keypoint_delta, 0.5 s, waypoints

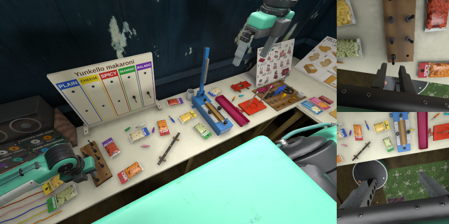R 268 227 415, 0 100 0, 90 0 44, 110. L -334 645 163, 0 100 0, 91 0 42, 26. Base. Camera 747, 1 78 63, 100 -1 0

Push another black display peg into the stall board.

R499500500501500499501500499 L500540503484500491515500505 B500500500
